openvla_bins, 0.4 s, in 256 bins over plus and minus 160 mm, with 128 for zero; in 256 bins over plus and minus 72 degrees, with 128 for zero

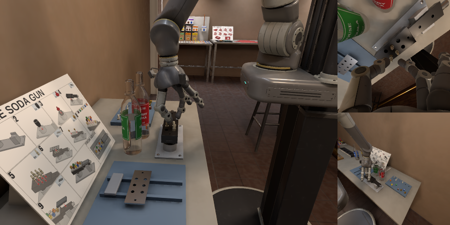R 17 9 790, 9 92 38, 73 -32 60, 20, tips 0 -22 175, 30 117 164, 0 21 178, -30 117 163. Base. Camera 451, 2 -92 -39

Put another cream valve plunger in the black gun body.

123 87 175 129 111 122 36 128 128 128 128 130 127 128 128 128 128 129 127 128 128 128
